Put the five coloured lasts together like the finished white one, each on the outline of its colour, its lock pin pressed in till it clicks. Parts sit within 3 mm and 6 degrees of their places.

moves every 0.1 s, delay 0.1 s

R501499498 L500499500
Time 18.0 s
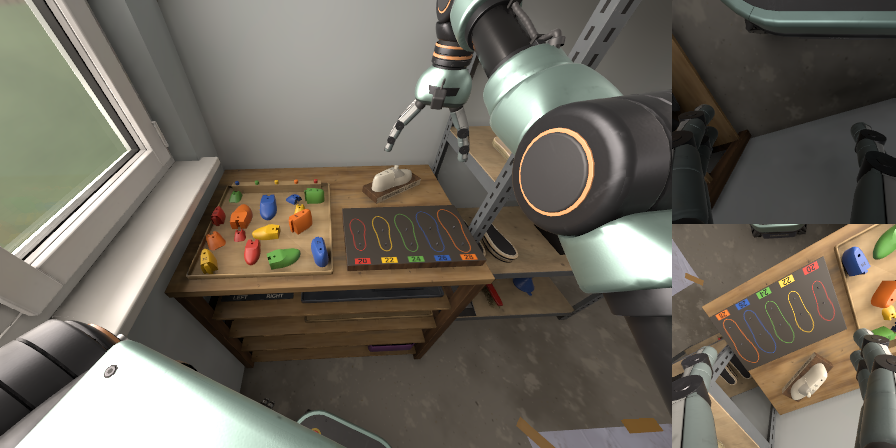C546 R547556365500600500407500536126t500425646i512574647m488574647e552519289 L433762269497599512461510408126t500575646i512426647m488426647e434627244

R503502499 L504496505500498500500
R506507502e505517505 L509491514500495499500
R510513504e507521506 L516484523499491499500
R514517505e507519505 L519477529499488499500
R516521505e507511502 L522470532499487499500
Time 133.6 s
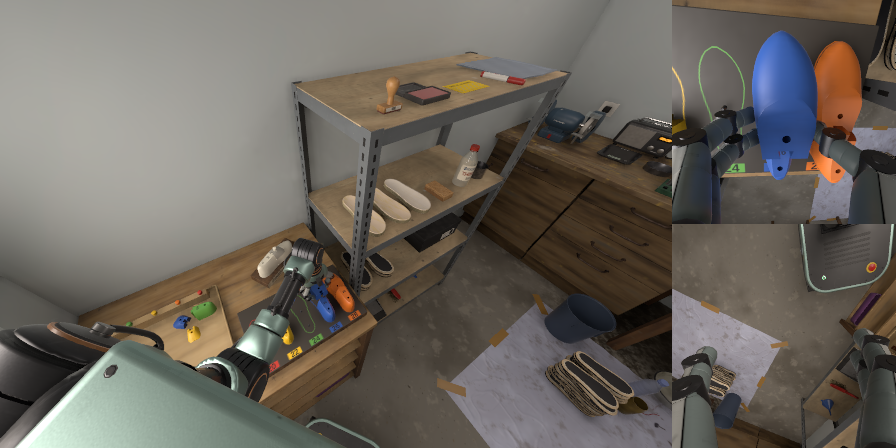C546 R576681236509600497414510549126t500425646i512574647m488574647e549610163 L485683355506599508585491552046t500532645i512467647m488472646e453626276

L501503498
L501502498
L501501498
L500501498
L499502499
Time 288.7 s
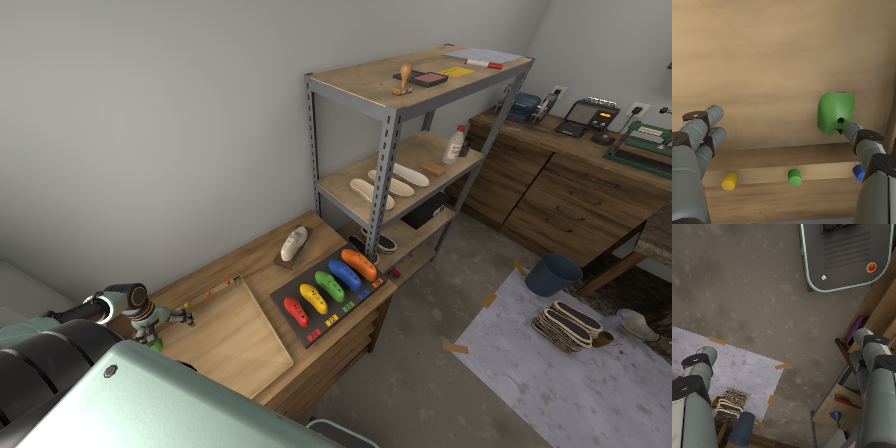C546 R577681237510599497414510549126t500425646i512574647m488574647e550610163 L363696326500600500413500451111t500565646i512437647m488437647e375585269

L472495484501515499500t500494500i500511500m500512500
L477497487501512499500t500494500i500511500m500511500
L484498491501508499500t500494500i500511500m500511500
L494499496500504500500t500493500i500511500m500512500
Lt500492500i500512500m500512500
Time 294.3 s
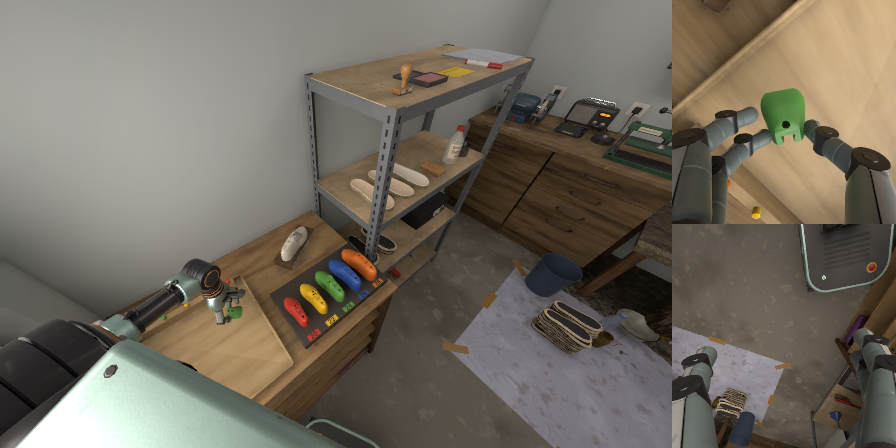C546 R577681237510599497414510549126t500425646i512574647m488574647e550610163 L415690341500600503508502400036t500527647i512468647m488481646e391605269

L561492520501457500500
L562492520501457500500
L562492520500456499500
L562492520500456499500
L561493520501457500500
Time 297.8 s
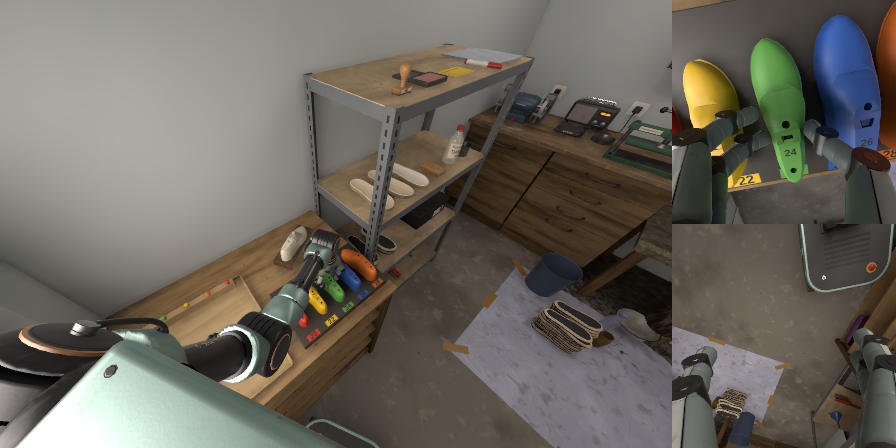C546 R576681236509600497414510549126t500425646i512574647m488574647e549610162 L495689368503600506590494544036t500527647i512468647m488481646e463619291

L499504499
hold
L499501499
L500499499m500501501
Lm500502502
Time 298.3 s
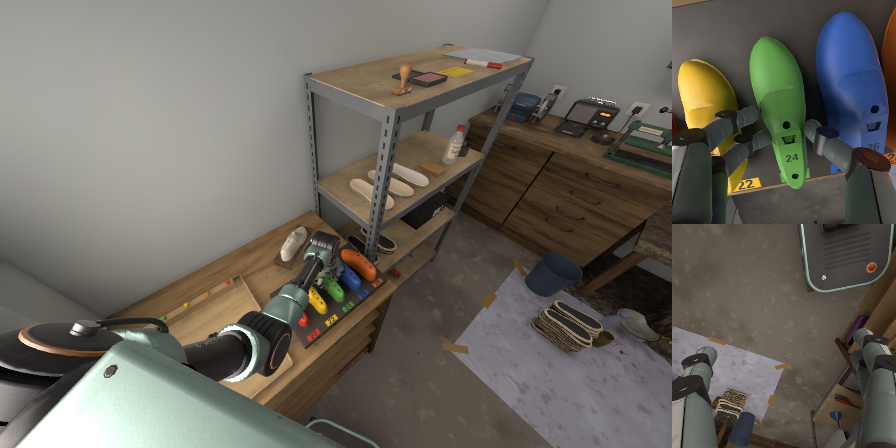C546 R576681237510600497414510549126t500425646i512574647m488574647e549610163 L495690368503600507590494544036t500527647i512468647m488481646e463619292

Lm500504501
L499500499m500506500
Lm500508498
Lm500510497
Lt500498499m500505498
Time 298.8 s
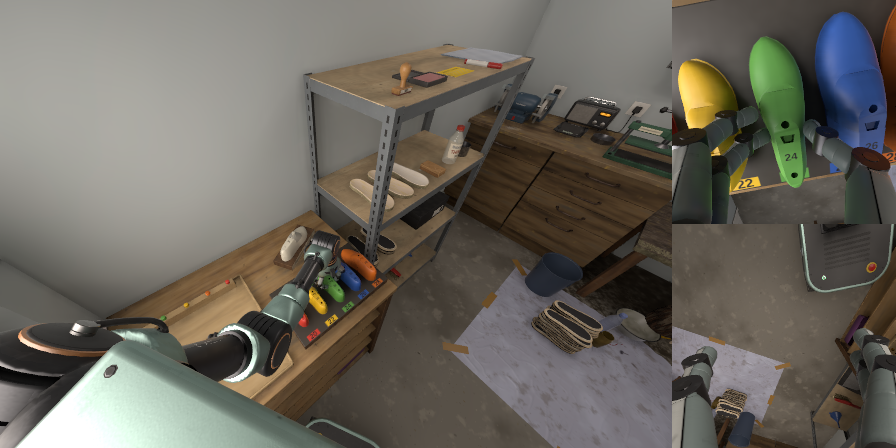C546 R576681237509600497414510549126t500425646i512574647m488574647e549610163 L495690368503600506590494544036t500527647i512468647m488481648e463619292

Lt500499500m500500501
Lt500501500i500498500m500498501
L499499499t500502500i500497500m500496500
L499498499t500504500i500495500m500496500
L499496499t500507499i500493500m500490499
L499493499t500505499i500496500m500488499
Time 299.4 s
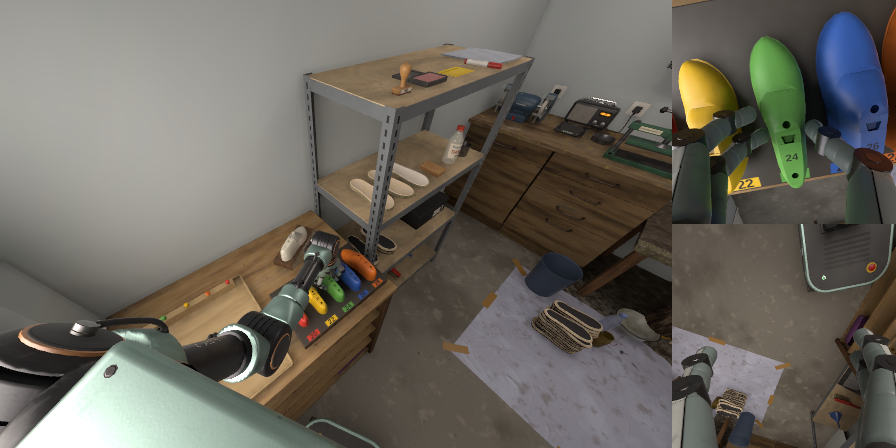C546 R576681236509600497414510549126t500425646i512574647m488574647e549610163 L495690368503600506590494544042t500530647i512465647m488477648e463619291

L499488499i500499500m500491499
L493484498t500500499i500503500m500496499
L480482495t500499500i500506500
L465485492500499501500
L453489489499499501500
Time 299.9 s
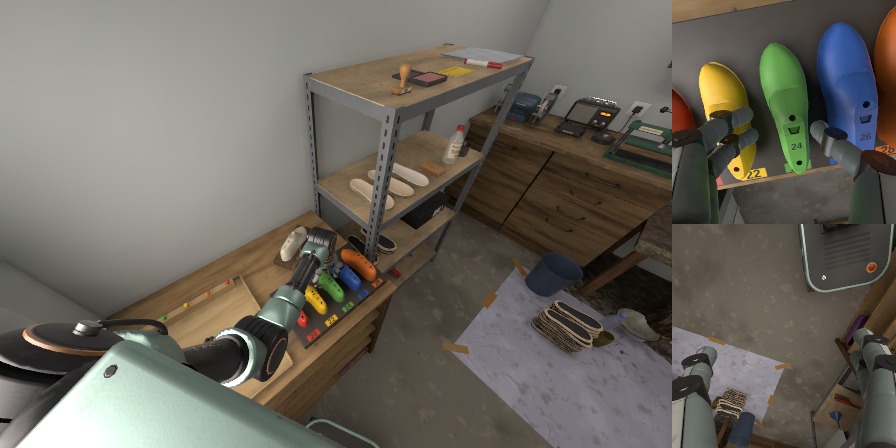C546 R576681236509600497414510549126t500425646i512574647m488574647e549610162 L491684367503600507590494544052t500534645i512464647m488467647e460621289

L445492487498498501500
L438495486498497501500
L437497486499497501500
L435498485498497501500
L435499485498497502500
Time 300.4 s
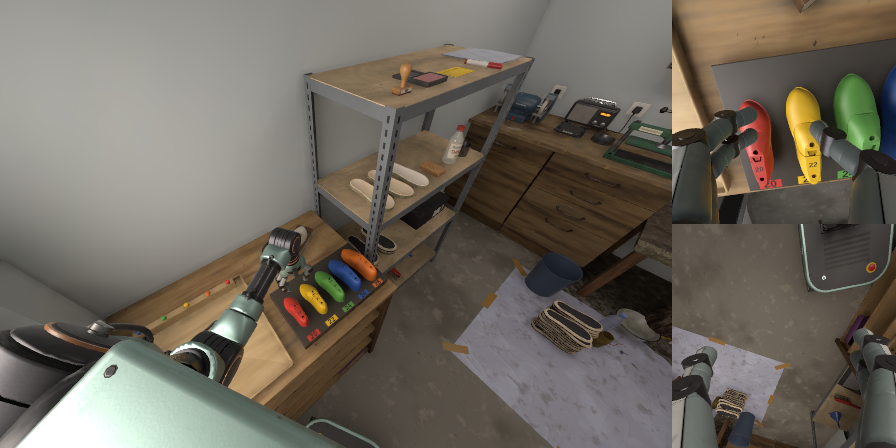C546 R577681236509600497414510549126t500425646i512574647m488574647e549610163 L462681361501600505588497548050t500534646i512467647m488467647e436624283

L437499486498497502500
L436499485498497501500
L435499485498497501500
L437499486499497501500
L436499486499497502500
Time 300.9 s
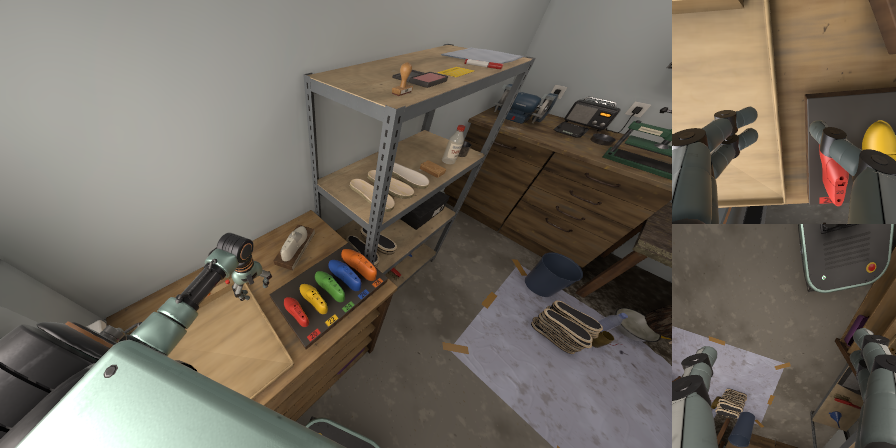C546 R577681236509600497414510549126t500425646i512574647m488574647e549610163 L428680354498600502585501552050t500534646i512467647m488467647e404614278

L435499485498497502500
L436499485498497501500
L437499485498497501500
L436499485498497502500
L437499486498497502500
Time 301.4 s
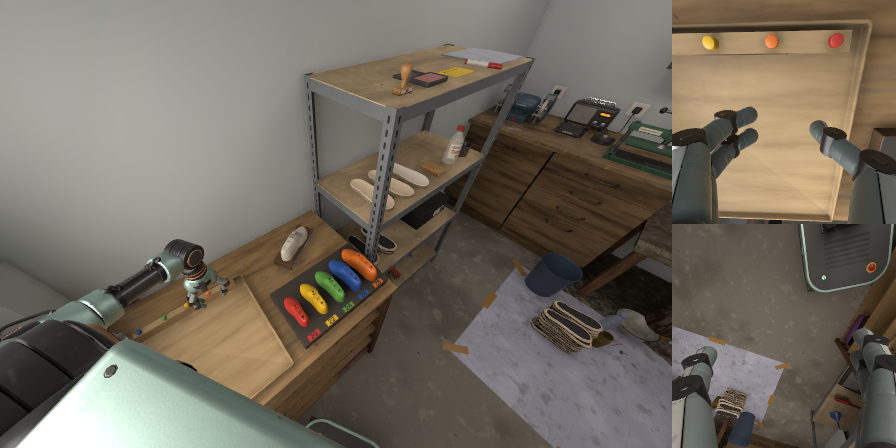C546 R577681237510600497414510549126t500425646i512574647m488574647e550610163 L394681347496600498582504557050t500534646i512467647m488467647e381592276

L438500486499497501500
L440502486499497501500
L448505488499497501500
L457508490499498501500
L469512492499499501500
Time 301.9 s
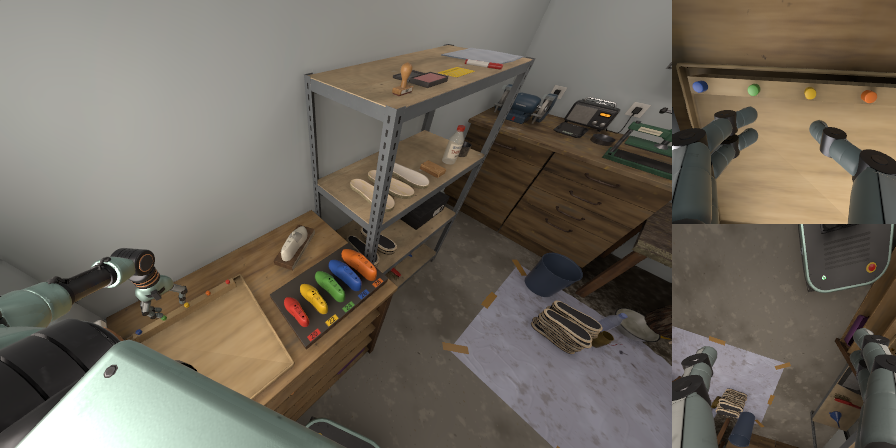C546 R577681237510599497414510549126t500425646i512574647m488574647e550610163 L360682340494600495578508562050t500534646i512467647m488467647e375581277

L482511495
L494506497
hold
hold
hold
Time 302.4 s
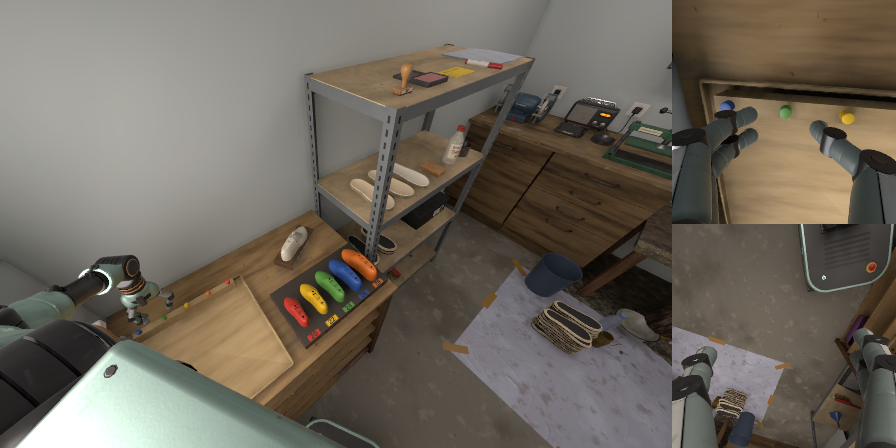C546 R577681236510600497414510549126t500425646i512574647m488574647e550610163 L353686338493600495578508562050t500534646i512467647m488467647e378585277

L500505500t500492500i500508500m500508500
L500512500t500488500i500512500m500512500
L501517499t500488500i500512500m500512500
L502517499500500501500t500497499i500502499m500502499
L502513499t500493498i500505499m500505499
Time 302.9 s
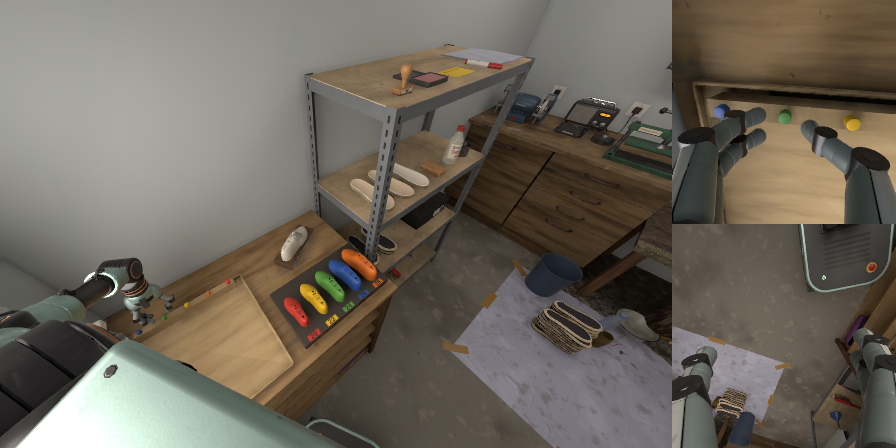C546 R577681237510599497414510549126t500425646i512574647m488574647e550610163 L353691338493600495578508562030t500523646i512477647m488477647e381591278

L501508499t500498500i500501500m500501500
L501503499t500495499i500504500m500505500
L501501499t500493498i500506499m500506499
Lt500491497i500508498m500508498
Lt500503502i500500501m500500501
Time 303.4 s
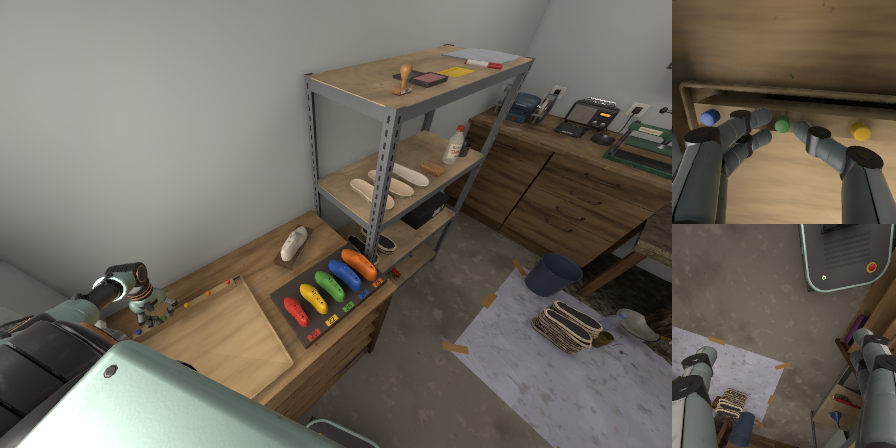C546 R577681237510600497414510549126t500425646i512574647m488574647e549610163 L353695338493600495578509562015t500515644i512483646m488483646e384595280

Li500497501m500497501
Lt500509503
Lt500508502
Lt500508502
L501500501t500507502
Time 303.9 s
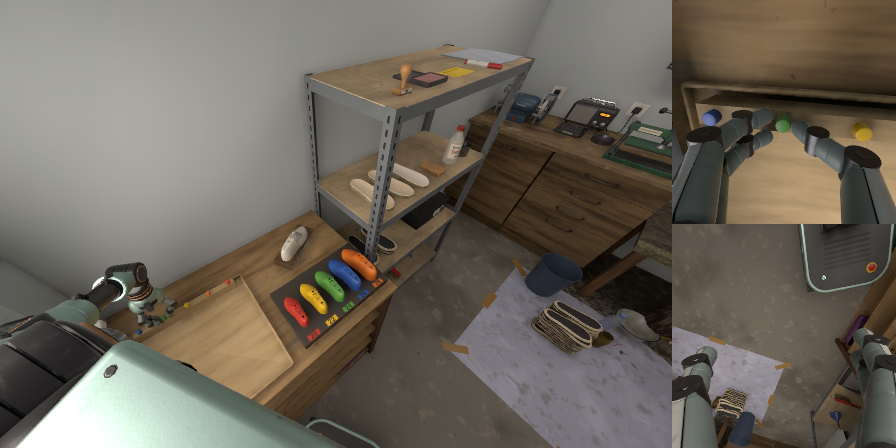C546 R577681237510600497414510549126t500425646i512574647m488574647e550610163 L353695338493600495578509562020t500518645i512481646m488482646e384594280

L501499501t500507502
hold
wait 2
Lt500496500i500505500m500505500
Lt500495500
Lt500495500
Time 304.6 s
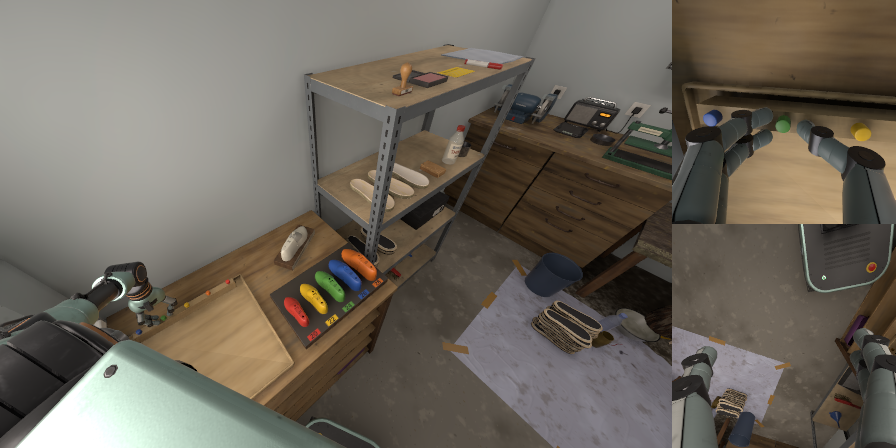C546 R577681237510600497414510549126t500425646i512574647m488574647e550610163 L353695338493600495578509562022t500521646i512482646m488482646e384594280

Lt500494500i500505500m500505500
Lt500495500i500505500m500505500
Lt500495500
Lt500496499i500502499m500502499
Lt500493497i500505498m500505498
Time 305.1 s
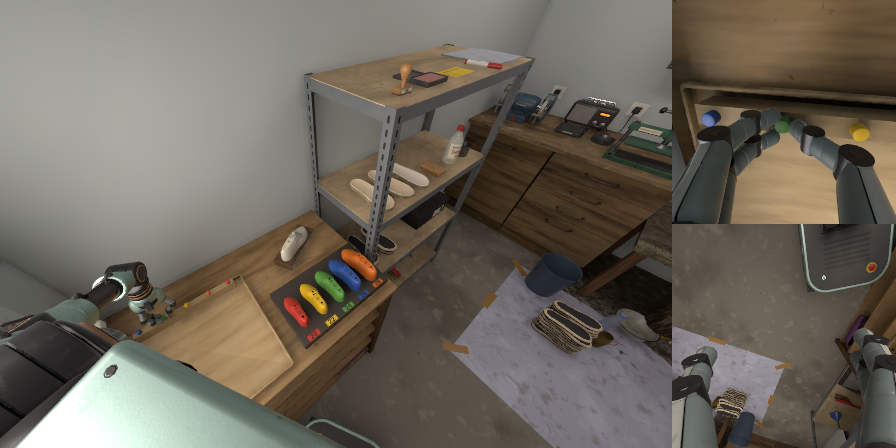C546 R577681237510600497414510549126t500425646i512574647m488574647e550610163 L353695338493600495578509562007t500513646i512489647m488489647e384594280

Lt500490495i500508497m500508497
Li500507497
L500496500t500491496i500507497
L500490500
L501482500
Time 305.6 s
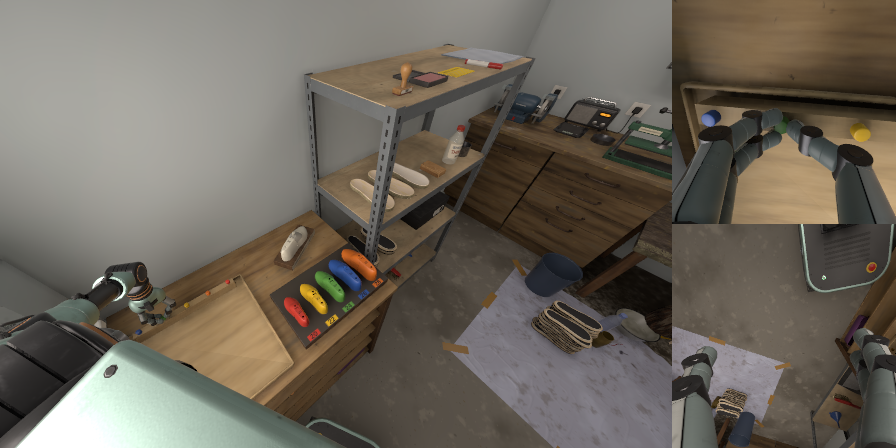C546 R577681236510599497414510549126t500425646i512574647m488574647e550610163 L353694338493600495578509562003t500511645i512491646m488491646e383593279

L501474499
L511471501
L529474506
L546480510
L558486512
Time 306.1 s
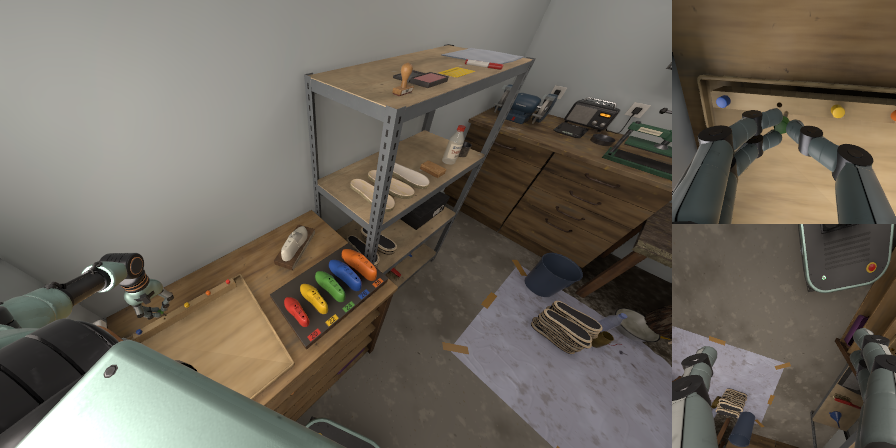C546 R577681237510599497414510549126t500425646i512574647m488574647e550610163 L358683340492600495578509562003t500511645i512491646m488491646e376582277

L561491513
L563494515
L561496514
L562496514
L563496514
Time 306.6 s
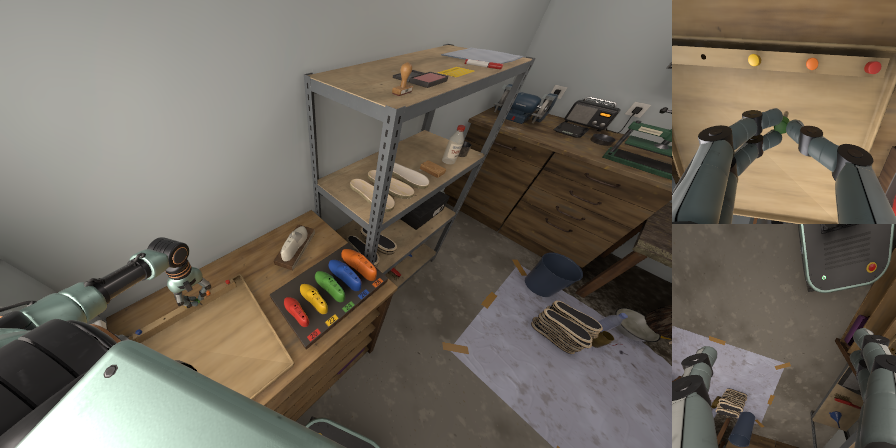C546 R577681236510599497414510549126t500425646i512574647m488574647e550610163 L389679346492600495578509562003t500511645i512491646m488491646e380590277

L562496514
L563497514
L563497514500499500500
L564496514
L562496513
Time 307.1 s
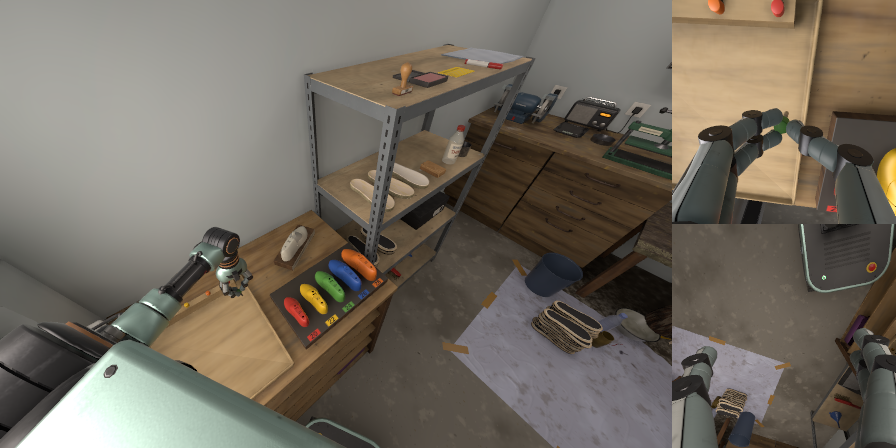C546 R577681236510599497414510549126t500425646i512574647m488574647e549610163 L426677355493600494577509563003t500511645i512491646m488491646e409615283

L561497513
L562497514
L562496514
L561496513
L561497513
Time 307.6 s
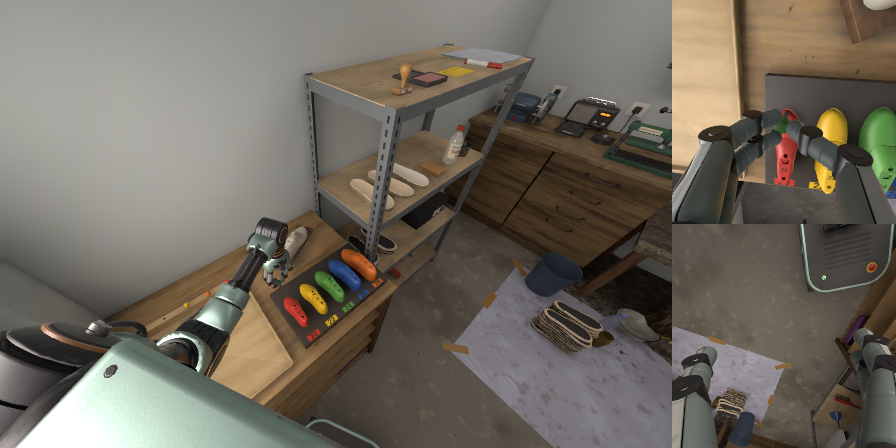C546 R577681236510599497414510549126t500425646i512574647m488574647e549610163 L458676362493600494577509563003t500511645i512491646m488491646e441621291

L561498513
L557499512
L550499510
L540501509
L531504507
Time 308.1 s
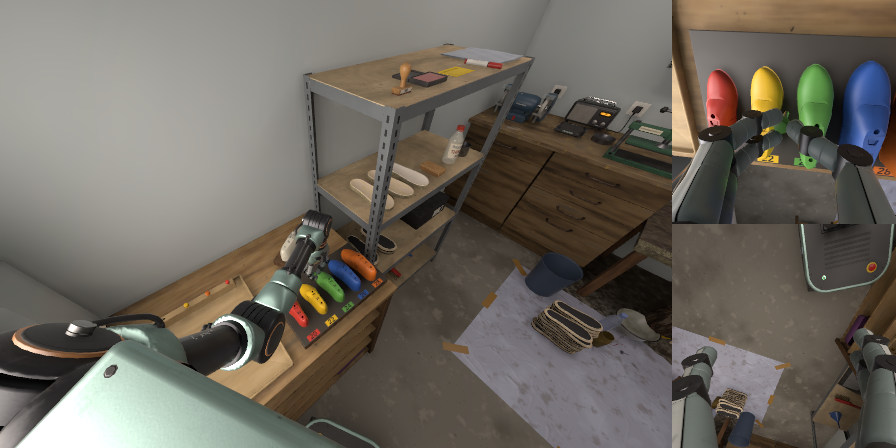C546 R576681236510600497414510549126t500425646i512574647m488574647e549610162 L485675368492600494577510563003t500511645i512491646m488491646e461616297

L518505503
L508502501
hold
hold
hold
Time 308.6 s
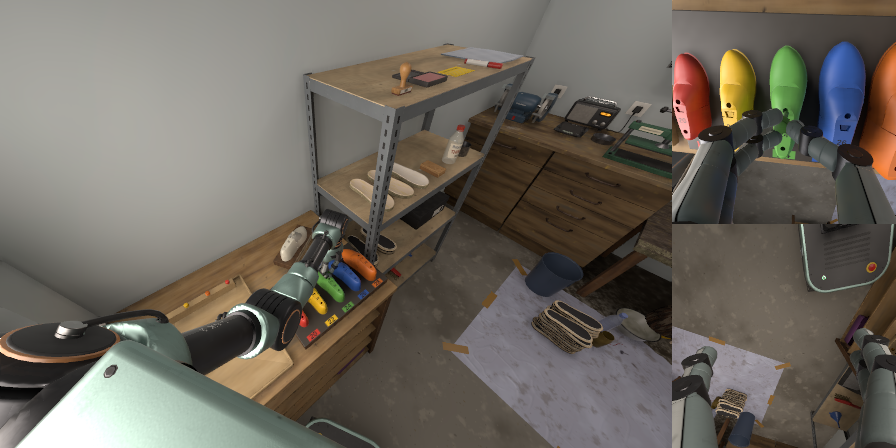C546 R576681236509600497414510549126t500425646i512574647m488574647e549610162 L495677370492600494577510563003t500511645i512491646m488491646e468612300

hold
L499499499
L498499499
hold
L498499499
hold
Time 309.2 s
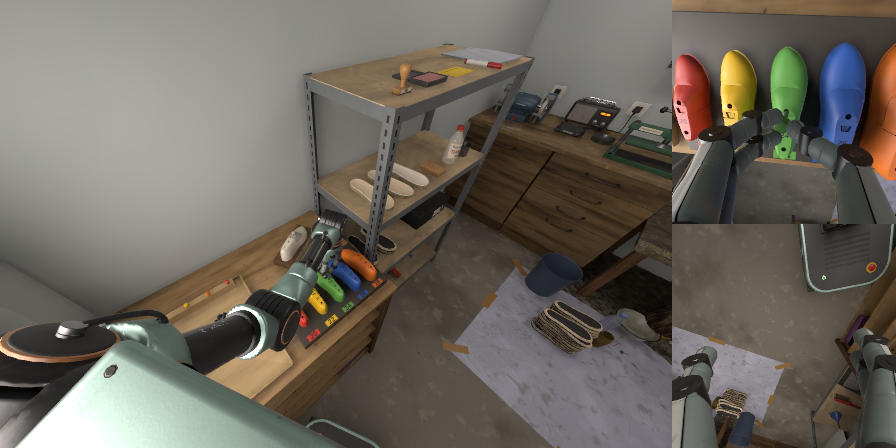C546 R576681236509600497414510549126t500425646i512574647m488574647e549610162 L495677370493600494577509563003t500511645i512491646m488491646e468613300

hold
hold
L500501499
L500503499
L500504499
L500504500
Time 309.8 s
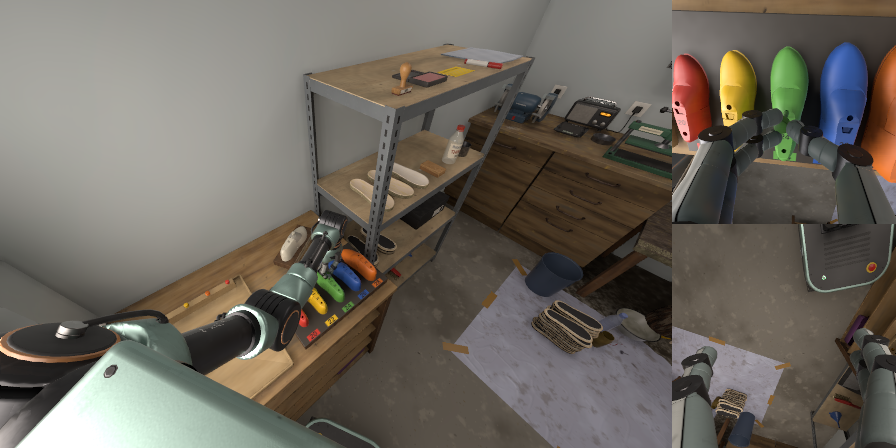C546 R576681236509600497414510549126t500425646i512574647m488574647e549610162 L494679370493600494577509563003t500511645i512491646m488491646e468612300

L500505500
L500505499
L499505499
L499505499t500492497m500507497
L499505499
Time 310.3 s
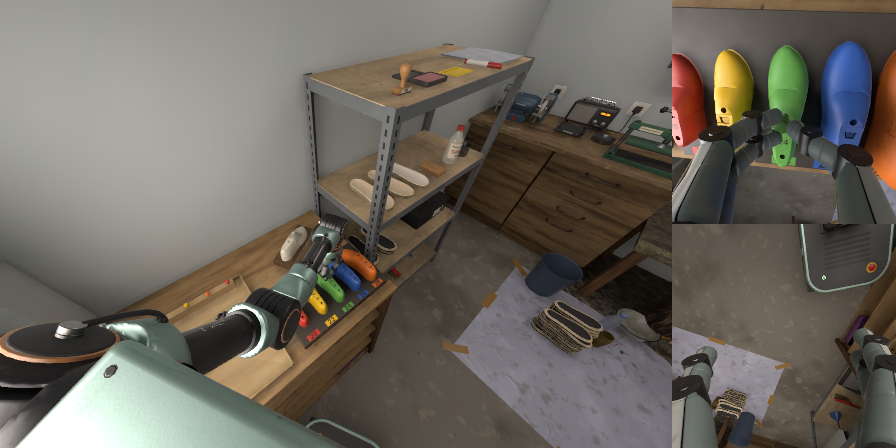C546 R576681236509600497414510549126t500425646i512574647m488574647e549610162 L494681370493600494577509563003t500511645i512491646m488491646e468612301

L500504499
L500504499
hold
hold
hold
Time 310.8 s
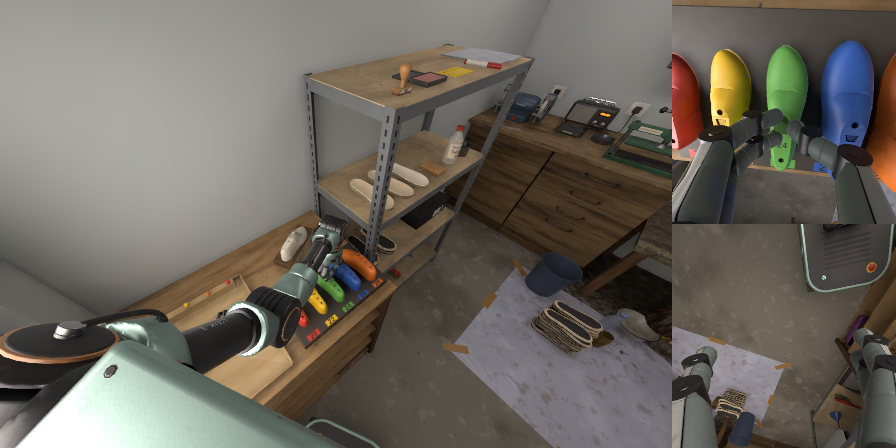C546 R576681237509600497414510549126t500425646i512574647m488574647e549610163 L495683371493600495577509563003t500511645i512491646m488492646e468612302

L498504498t500489496i500509497m500508497
L498507498t500489495m500509496
L499509498t500489495i500509496
L499510498
L498512498
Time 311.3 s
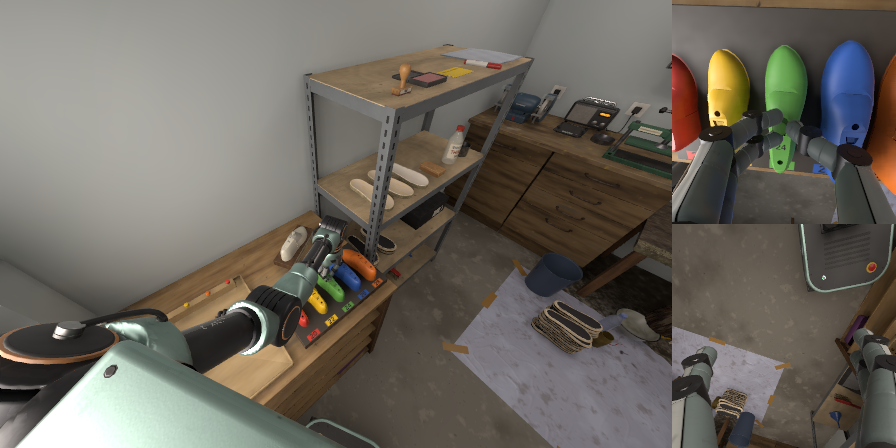C546 R576681237509600497414509549126t500425646i512574647m488574647e549610163 L495684371493600495577509563002t500510644i512491645m488492645e468611303

L498513498
L498511499
L498510499
L498510498
hold
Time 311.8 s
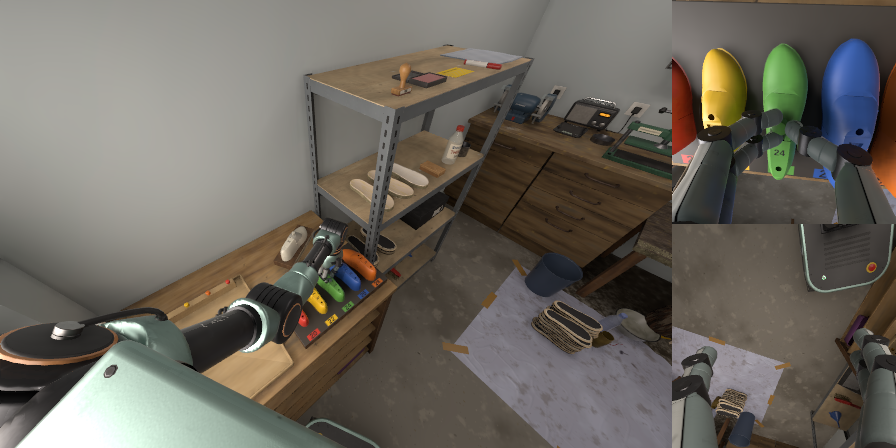C546 R576681237509600498414509549126t500425646i512574647m488574647e549610164 L495686372493600495577509563002t500510644i512491645m488492645e468610304

hold
L498507498t500492497i500507498m500506498
L498505498t500497499i500502499m500502499
L498504498t500501500i500499500m500499500
L498503498t500502500i500498500m500498500
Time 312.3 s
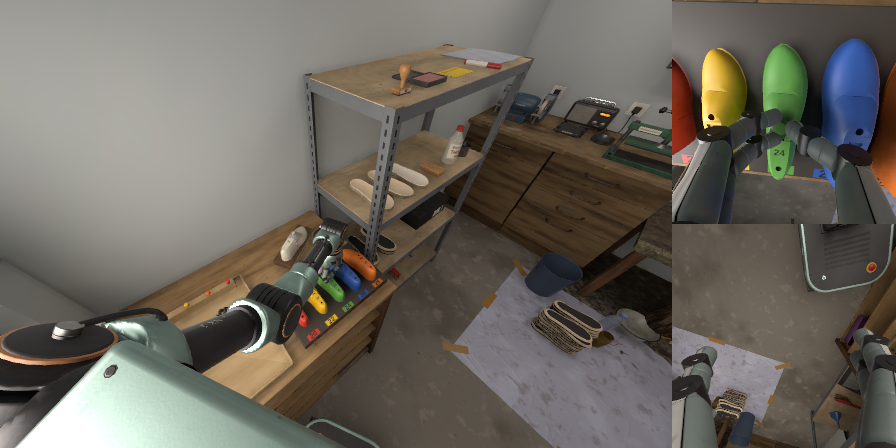C546 R576681237509600497414509549126t500425646i512574647m488574647e549610163 L495686371493600495577509563003t500510644i512490645m488491645e468611303

L498501498t500503500i500497500m500497500
Lt500504500i500496500m500495501
L498498499t500507501i500493501m500492502
L499495499i500493501m500490503
L499490499i500496501m500492502
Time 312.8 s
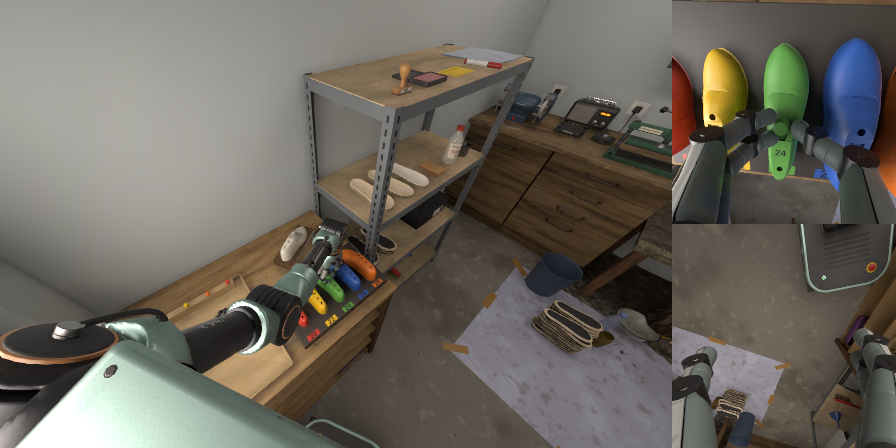C546 R576681236509600497414510549126t500425646i512574647m488574647e549610162 L495686370492600494577509563017t500518645i512483646m488484646e468611302

L498485498m500497501
L487483496
L474484495t500501500m500501500
L459489493
L448494491
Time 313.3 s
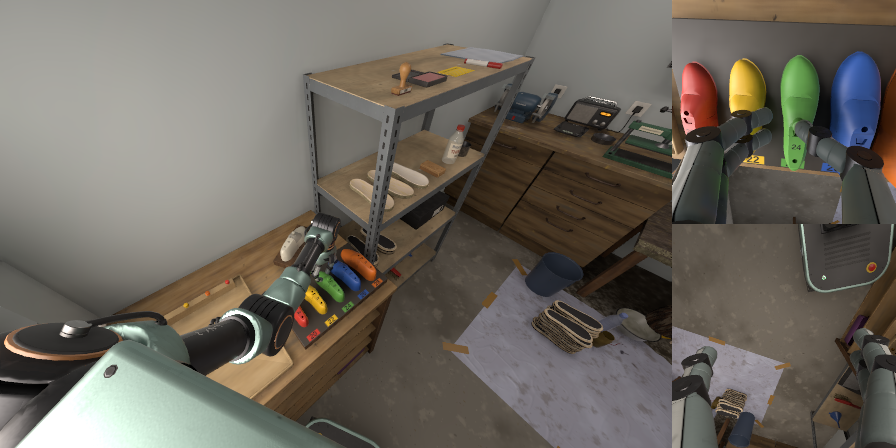C546 R576681236509600497414510549126t500425646i512574647m488574647e549610162 L487679369493600495577509563021t500519645i512481646m488481647e464615299

L439498489
L436500488
L435502488
L436502488
L436502488
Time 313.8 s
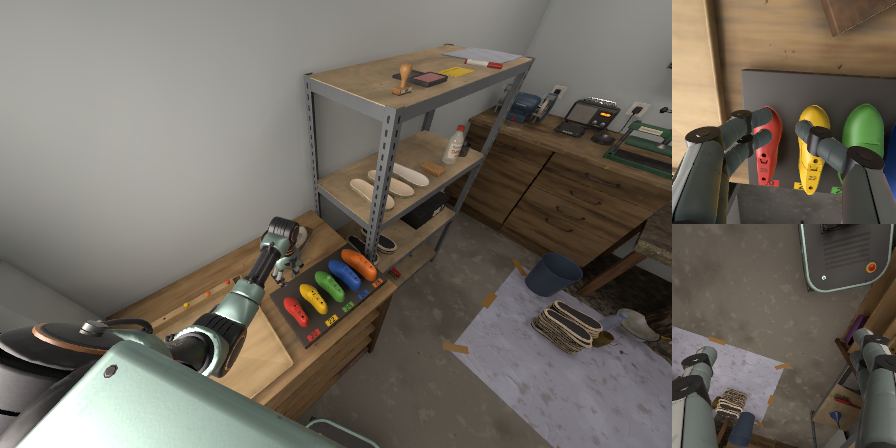C546 R577681236509600497414510549126t500425646i512574647m488574647e549610162 L456679364493600495577509563022t500520645i512481646m488481647e440621292

L437503488
L437503488
L435503488
L436502489
L436502488500501500500
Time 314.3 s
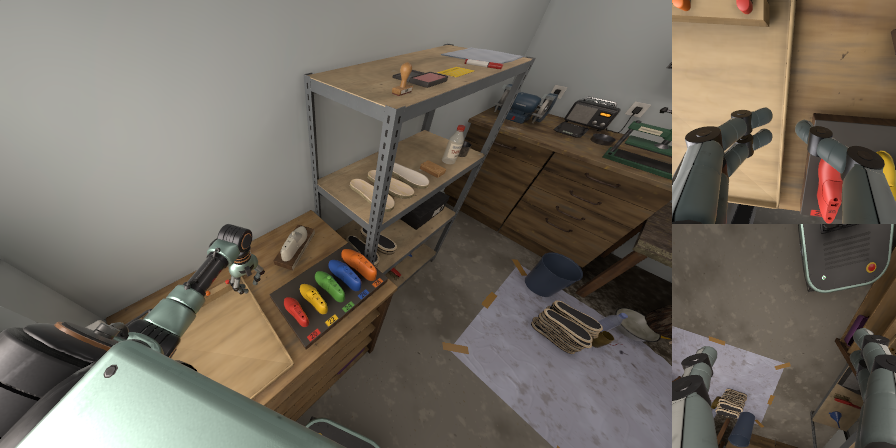C546 R577681236510600497414510549126t500425646i512574647m488574647e550610163 L422681359493600495577509563022t500520645i512481646m488481647e411615285

L436502488
L437503488
L438503488
L440503488
L444504490
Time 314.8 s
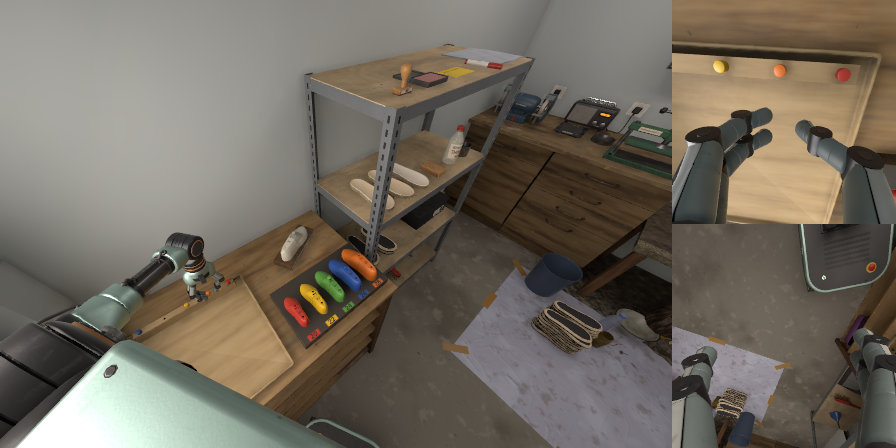C546 R577681236510600497414510549126t500425646i512574647m488574647e550610163 L389683353493600494578509562022t500520645i512481646m488481647e389600282

L453505491
L463507492
L474507494
L487505497
hold
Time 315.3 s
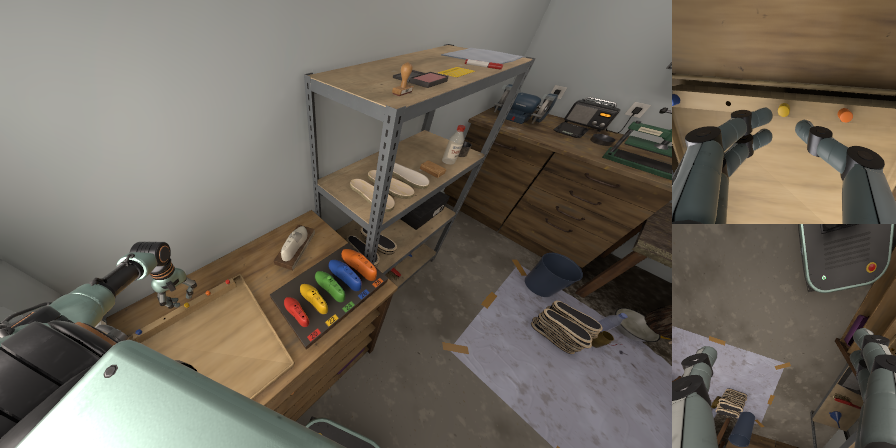C546 R577681236510599497414510549126t500425646i512574647m488574647e550610163 L368687350493600494578509562022t500520645i512481646m488481647e385594282

L501499499
hold
L501500499
L501505499
L501512499
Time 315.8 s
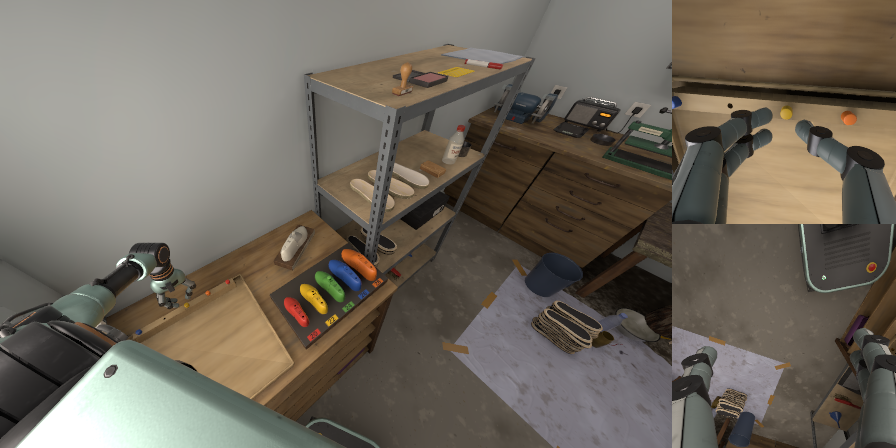C546 R577681236510599497414510549126t500425646i512574647m488574647e550610163 L367687350493600495578509562022t500520645i512481646m488481647e385594282

L501515500
L501516500
L501512499
L501508499
L501503499
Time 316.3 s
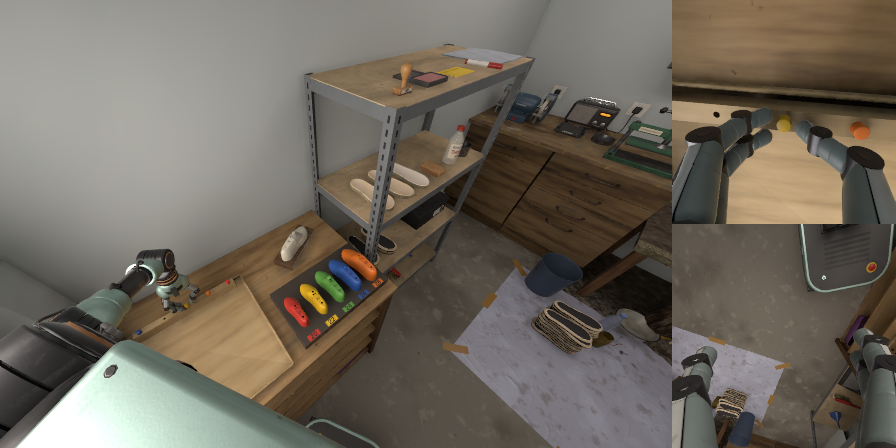C546 R577681236510599497414510549126t500425646i512574647m488574647e550610162 L367695350493600494578509562022t500520645i512481646m488481647e390600284

hold
Lt500501501
hold
Lt500498501i500504500m500505500
Lt500497501
Lt500496500i500505500m500505500
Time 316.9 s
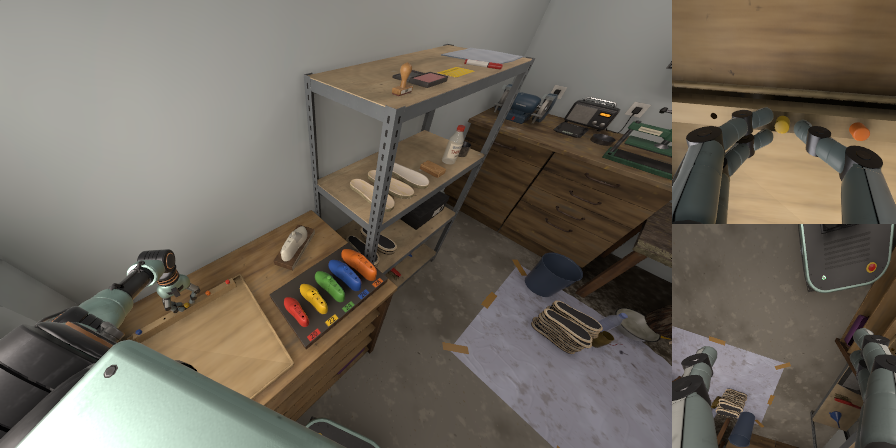C546 R577681237510600497414510549126t500425646i512574647m488574647e549610163 L368695350493600495578509562017t500518645i512484646m488484647e391600285

Lt500495500i500505500m500505500
Lt500495500i500505500m500505500
Lt500496500i500505500
Lt500497499i500502499m500503499
Lt500493497i500505498m500506497
